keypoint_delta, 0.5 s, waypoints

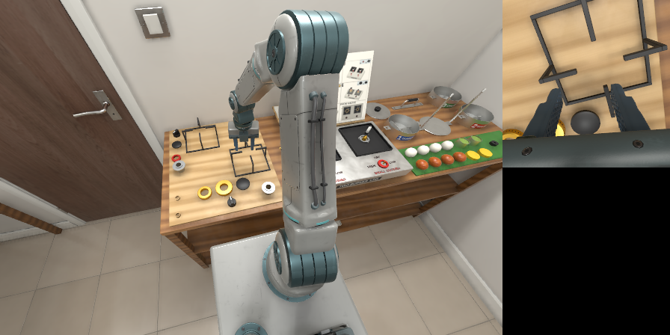R -28 607 539, 0 100 0, 100 0 4, 52. Base. Head -14 54. Camera 728, 0 81 58, 100 0 0

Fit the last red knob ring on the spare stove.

R302517518499499500499500500
